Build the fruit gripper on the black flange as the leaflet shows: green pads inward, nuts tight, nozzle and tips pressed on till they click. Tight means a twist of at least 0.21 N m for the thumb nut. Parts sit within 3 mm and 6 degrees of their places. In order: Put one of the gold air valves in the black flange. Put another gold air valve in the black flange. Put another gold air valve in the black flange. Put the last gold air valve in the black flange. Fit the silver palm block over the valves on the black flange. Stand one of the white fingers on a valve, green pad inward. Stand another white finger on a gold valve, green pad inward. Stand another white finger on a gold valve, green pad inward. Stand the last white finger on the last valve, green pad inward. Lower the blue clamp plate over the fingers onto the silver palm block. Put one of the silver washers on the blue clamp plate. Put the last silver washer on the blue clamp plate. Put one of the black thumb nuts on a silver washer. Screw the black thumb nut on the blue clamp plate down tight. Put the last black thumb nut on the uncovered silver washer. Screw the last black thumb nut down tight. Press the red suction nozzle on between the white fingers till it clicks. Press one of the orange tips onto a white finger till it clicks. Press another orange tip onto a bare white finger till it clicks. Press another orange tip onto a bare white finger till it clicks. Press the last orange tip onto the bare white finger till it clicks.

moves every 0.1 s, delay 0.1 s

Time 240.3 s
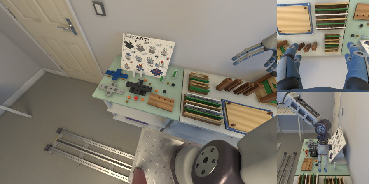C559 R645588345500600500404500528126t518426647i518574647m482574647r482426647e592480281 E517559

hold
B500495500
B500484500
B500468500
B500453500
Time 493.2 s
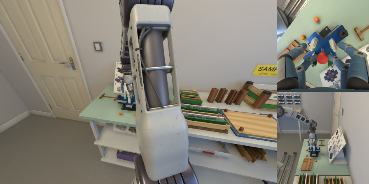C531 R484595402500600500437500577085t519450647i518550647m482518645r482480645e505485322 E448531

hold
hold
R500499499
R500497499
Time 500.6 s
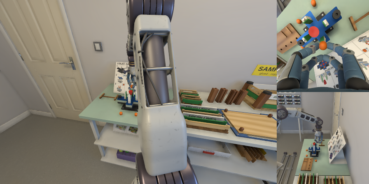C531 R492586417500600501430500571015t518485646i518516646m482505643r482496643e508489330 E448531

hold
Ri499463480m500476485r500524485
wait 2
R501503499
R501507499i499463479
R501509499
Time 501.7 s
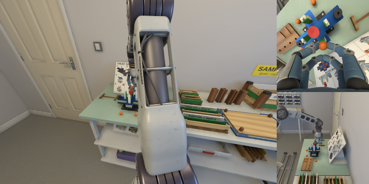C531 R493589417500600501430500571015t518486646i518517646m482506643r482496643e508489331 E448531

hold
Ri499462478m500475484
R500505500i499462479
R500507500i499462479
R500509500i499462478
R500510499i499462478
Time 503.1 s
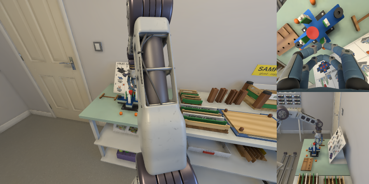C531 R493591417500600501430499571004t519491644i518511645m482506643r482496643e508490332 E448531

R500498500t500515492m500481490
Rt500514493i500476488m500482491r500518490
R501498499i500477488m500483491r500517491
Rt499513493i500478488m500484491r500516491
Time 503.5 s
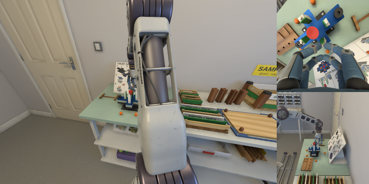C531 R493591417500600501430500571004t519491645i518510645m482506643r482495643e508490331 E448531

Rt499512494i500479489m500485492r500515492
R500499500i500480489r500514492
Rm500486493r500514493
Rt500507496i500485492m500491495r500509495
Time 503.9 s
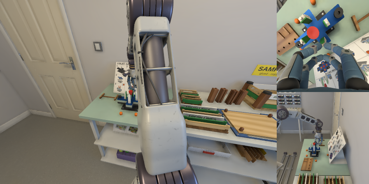C531 R493591417500600501430499571004t518491645i518511646m482506643r482495643e508490331 E448531

Rt500497499i500498497m500503500r500496500
Rt500489502i500509501m500514503r500485503
Rt500487502i500512501m500515503r500484503
Ri500512502m500513503r500487503
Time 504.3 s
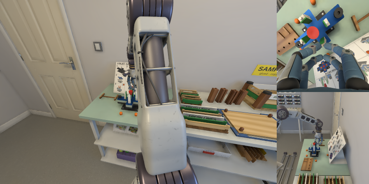C531 R493591417500600501430500571009t518487644i518512645m482509644r482491644e508490331 E448531

Rt500496501i500506501
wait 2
Ri500499500
R500499500
R500492500
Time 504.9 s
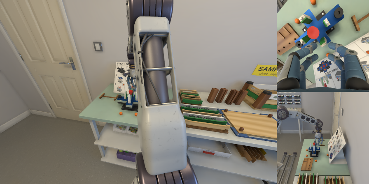C531 R493591417500600500430500571029t518478647i518522646m482522646r482479646e508490331 E448531

R501483500
R509476497
R521476494
R535495489
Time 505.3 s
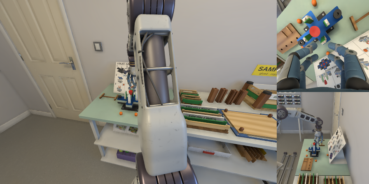C531 R494585417500600501430500571028t518478647i518522646m482522646r482479646e509488329 E448531

R545521487
R550538486
R551541486
R547543486
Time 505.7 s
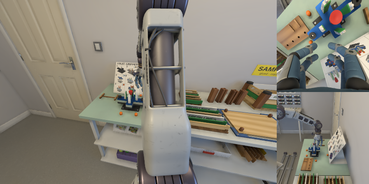C531 R514592411500600501430499571028t518478647i518522646m482522646r482479646e518486327 E448531

R540547488
R526547492
R513543496
R504532499
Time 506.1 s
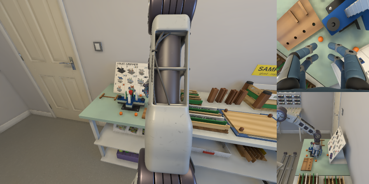C531 R528611407500600500430500571028t518478647i518522646m482522646r482478646e523491333 E448531

R501521500
R500509500
hold
hold
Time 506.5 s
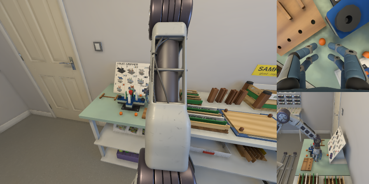C531 R528618407500600500430500571028t518478647i518522646m482522646r482478646e523493336 E448531

R500500501
hold
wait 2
R499507499
R499514498
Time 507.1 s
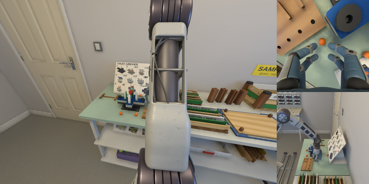C531 R528618407500600501430500571028t518478647i518522646m482522646r482478646e523493336 E448531

R500517498
R500512499501499500500
R500507500
R500502500500500500500
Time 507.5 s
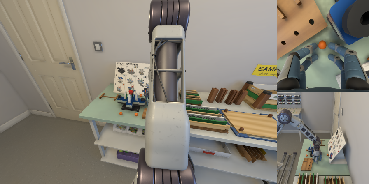C531 R528624407500600501429499571028t518478647i518522646m482522646r482478646e523494339 E448531

hold
R500500500
Rt500502500i500499500m500499500r500501500
Rt500506500i500495500m500495500r500505500
Rt500509500i500492500m500492500r500508500
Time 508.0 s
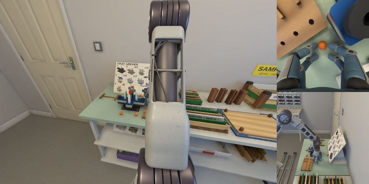C531 R528625407500600501429499571025t518480647i518521646m482521647r482480646e523495339 E448531

Rt500506500m500490500r500505500
Rt500501500i500501500m500495500r500505500
Rt500503499i500498499r500502500
Rt500513495i500482493m500487494r500515494
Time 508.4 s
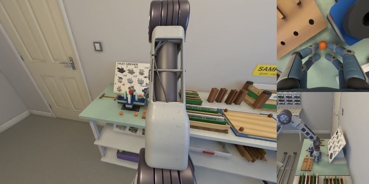C531 R528624407500600501429499571020t518483647i518519647m482513647r482485647e523495339 E448531

Rt500523489i500467484m500473485r500528485
R500499500t500529484i500460476m500467478r500534478
R500492500t500527486i500462479m500475484r500525484
R500482500i500463479m500476485r500524485
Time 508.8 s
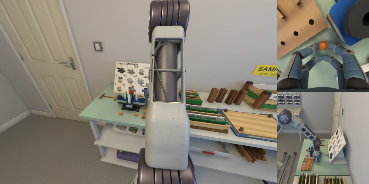C531 R528623407500600501429499571015t518486646i518517646m482505642r482495642e523494338 E448531

R499468500t500525487i500464480m500477486r500523486
R496458500500501500500i500464481
R488450499500504500500t500524488i500465481m500477487r500522487
R478449498500507500500
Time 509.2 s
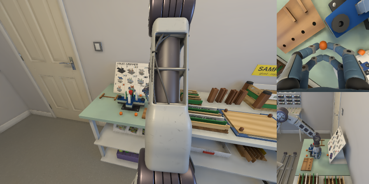C531 R527610407500600501430499572015t518486646i518517646m482505642r482495642e522490333 E448531

R468452497500511500500
R461457497499513500500
R459461498499513501500i500466482m500478487
R462467498499512501500
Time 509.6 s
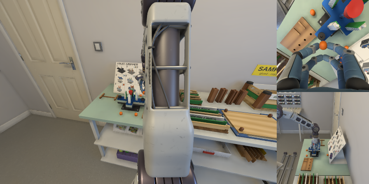C531 R513591405501600501442500582015t518486646i518517646m482505643r482495643e517484322 E448531

R469480498500510500500t500523489m500479488r500521488
R477494499500507500500i500466483
R488505499
R496509500i500467483
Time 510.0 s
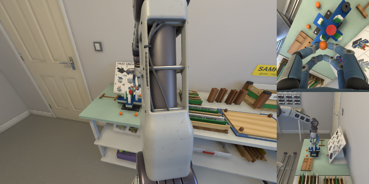C531 R502584405501600501453500588015t518486647i518517646m482505643r482495643e513482318 E448531

R500507500
hold
hold
R500500500500501500500
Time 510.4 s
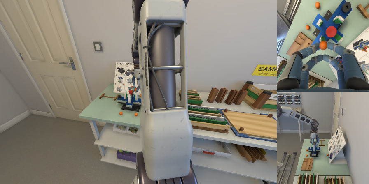C531 R501586405500600501453500588015t518486646i518517647m482505643r482495643e512483319 E448531

hold
hold
R500503499
R500507499
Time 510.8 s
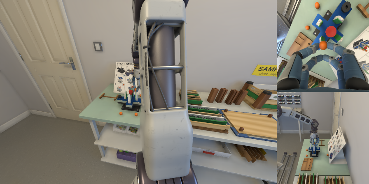C531 R501587404500600501454500589015t518486646i518517647m482505643r482495643e512483319 E448531

R500509499
R500507500
R500505500
hold
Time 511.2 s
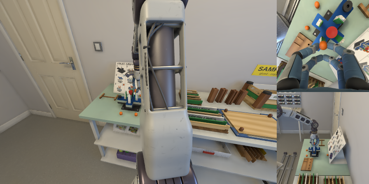C531 R501589404500600501454499589015t518486646i518517646m482505643r482495643e512483320 E448531

hold
R500505499
R500506499
hold
R500505500
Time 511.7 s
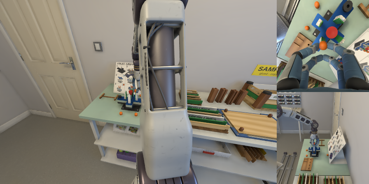C531 R501589404500600501454499589015t518486646i518517646m482505643r482495643e512483320 E448531

hold
hold
R501505499
R501506499
R500508499
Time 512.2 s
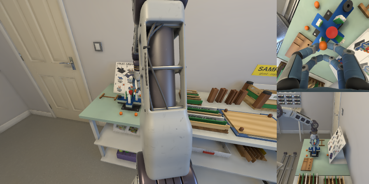C531 R501589404500600501454499589015t518486646i518517646m482505643r482495643e512483320 E448531

R500510500
hold
hold
Rt501515493i500478489m500483491r500517491
